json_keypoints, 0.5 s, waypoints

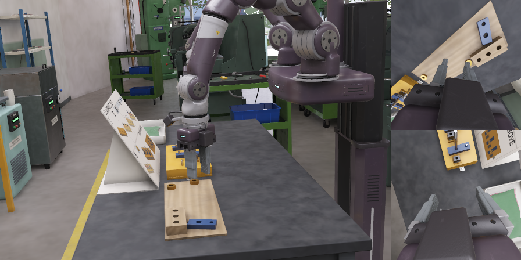R 411 -337 203, 7 48 -87, 100 -3 6, 94. L 425 362 115, 0 -1 -100, 74 68 -1, 40. Base. Camera 445 1486 506, -2 -97 -24, -100 3 -6
{"right": {"points": [402.0, -394.4, 307.6, 354.0, -334.8, 199.1, 467.5, -338.7, 206.4]}, "left": {"points": [425.7, 362.8, 235.2, 447.1, 382.0, 114.9, 403.2, 341.7, 115.4]}, "base": [0.0, 0.0, 0.000]}

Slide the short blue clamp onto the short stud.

{"right": {"points": [402.0, -394.2, 307.7, 353.9, -334.7, 199.2, 467.4, -338.6, 206.4]}, "left": {"points": [413.9, 459.3, 217.9, 420.7, 487.5, 97.7, 405.7, 429.8, 98.2]}, "base": [-0.2, 0.0, 0.000]}
